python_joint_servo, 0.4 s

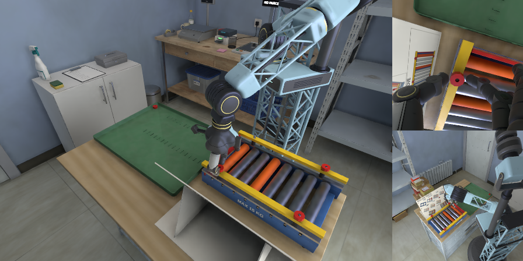R joints -77 58 -55 100 56 57 138, 572 435 135, -3 -3 -100, -75 -66 4, 32, tips 0 -29 176, 30 108 170, 0 26 178, -30 109 169. Torso joints 626. Base. Camera 860 931 715, -30 -74 -60, -93 38 0
arm.servo_j([-1.348, 1.013, -0.952, 1.745, 0.974, 0.990, 2.414])
arm.gripper.move(0.032)
arm.move_thumb(0.000, -0.029, 0.176)
arm.move_index(0.030, 0.108, 0.170)
arm.move_middle(0.000, 0.026, 0.178)
arm.move_ring(-0.030, 0.109, 0.169)
torso.move(0.626)
base.move(0.000, 0.000, 0.000)

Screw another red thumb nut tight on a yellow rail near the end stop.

arm.servo_j([-1.308, 0.940, -0.841, 1.753, 0.823, 0.882, 1.792])
arm.gripper.move(0.033)
arm.move_thumb(0.000, -0.029, 0.175)
arm.move_index(0.030, 0.124, 0.158)
arm.move_middle(0.000, 0.027, 0.178)
arm.move_ring(-0.030, 0.124, 0.158)
